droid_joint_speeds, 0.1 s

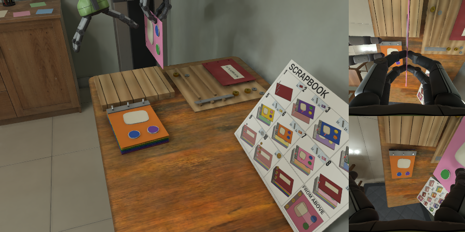R joints 14 -21 90 51 75 -144 -49, 514 -237 278, 21 24 -95, -19 96 20, 126, tips 18 -101 127, 18 101 130, -18 102 128, -18 -103 128. L joints -31 19 85 10 63 -149 5, 512 -72 336, 0 -3 -100, -4 100 -3, 0, tips 18 6 145, 18 -5 146, -18 -5 146, -18 6 145. Torso joints 742. Base. Camera 1465 -312 654, -77 25 -59, 31 95 0

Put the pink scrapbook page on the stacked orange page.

[-0.04, 0.30, 0.01, -0.32, 0.59, -0.34, 0.57, 0.00, 0.000, 0.000, 0.000, 0.000, 0.000, 0.000, 0.000, 0.000, 0.000, 0.000, 0.000, 0.000, 0.49, 0.08, -0.22, 0.28, 0.42, 0.31, -0.55, 1.00, 0.000, 0.000, 0.000, 0.000, 0.000, 0.000, 0.000, 0.000, 0.000, 0.000, 0.000, 0.000, -0.007, 0.000, 0.000, 0.00]
